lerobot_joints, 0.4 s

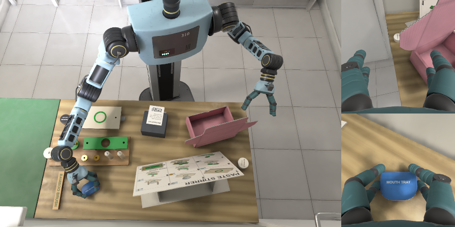R joints 9 39 21 67 69 -60 36, 539 -543 31, 70 19 -68, 25 -97 0, 40, tips 19 -31 131, 19 26 130, -19 44 131, -19 -42 131. L joints -24 32 29 134 66 -67 65, 440 301 173, 71 -41 -57, -50 -87 0, 112, tips 19 66 131, 19 -66 131, -19 -66 131, -19 66 131. Torso joints 688. Base. Camera 716 -211 1136, -36 12 -93, 30 96 0
{"right_j1.pos": 8.8, "right_j2.pos": 39.2, "right_j3.pos": 20.9, "right_j4.pos": 66.5, "right_j5.pos": 68.5, "right_j6.pos": -60.4, "right_j7.pos": 35.6, "right_grip.pos": 36, "right_thumb_x.pos": 18.6, "right_thumb_y.pos": -30.6, "right_thumb_z.pos": 130.6, "right_index_x.pos": 18.6, "right_index_y.pos": 26.0, "right_index_z.pos": 130.2, "right_middle_x.pos": -18.6, "right_middle_y.pos": 44.1, "right_middle_z.pos": 131.1, "right_ring_x.pos": -18.6, "right_ring_y.pos": -42.3, "right_ring_z.pos": 131.1, "left_j1.pos": -23.6, "left_j2.pos": 31.5, "left_j3.pos": 29.1, "left_j4.pos": 133.7, "left_j5.pos": 66.5, "left_j6.pos": -66.7, "left_j7.pos": 64.9, "left_grip.pos": 100, "left_thumb_x.pos": 18.6, "left_thumb_y.pos": 66.1, "left_thumb_z.pos": 131.1, "left_index_x.pos": 18.6, "left_index_y.pos": -66.1, "left_index_z.pos": 131.1, "left_middle_x.pos": -18.6, "left_middle_y.pos": -66.0, "left_middle_z.pos": 131.1, "left_ring_x.pos": -18.6, "left_ring_y.pos": 66.1, "left_ring_z.pos": 131.1, "t1.pos": 688.2, "forward.pos": 0.0, "left.pos": 0.0, "turn_left.pos": 0.0}

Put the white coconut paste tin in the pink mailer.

{"right_j1.pos": 7.3, "right_j2.pos": 41.1, "right_j3.pos": 21.0, "right_j4.pos": 73.4, "right_j5.pos": 67.4, "right_j6.pos": -64.3, "right_j7.pos": 41.4, "right_grip.pos": 55, "right_thumb_x.pos": 18.6, "right_thumb_y.pos": -39.2, "right_thumb_z.pos": 131.4, "right_index_x.pos": 18.6, "right_index_y.pos": 39.3, "right_index_z.pos": 130.8, "right_middle_x.pos": -18.6, "right_middle_y.pos": 34.4, "right_middle_z.pos": 131.0, "right_ring_x.pos": -18.6, "right_ring_y.pos": -36.2, "right_ring_z.pos": 130.9, "left_j1.pos": -17.4, "left_j2.pos": 36.7, "left_j3.pos": 27.4, "left_j4.pos": 123.9, "left_j5.pos": 72.7, "left_j6.pos": -68.2, "left_j7.pos": 59.1, "left_grip.pos": 77, "left_thumb_x.pos": 18.6, "left_thumb_y.pos": 49.4, "left_thumb_z.pos": 131.4, "left_index_x.pos": 18.6, "left_index_y.pos": -50.2, "left_index_z.pos": 131.5, "left_middle_x.pos": -18.6, "left_middle_y.pos": -50.1, "left_middle_z.pos": 131.5, "left_ring_x.pos": -18.6, "left_ring_y.pos": 50.2, "left_ring_z.pos": 131.4, "t1.pos": 688.2, "forward.pos": -0.1, "left.pos": 0.1, "turn_left.pos": 0.0}
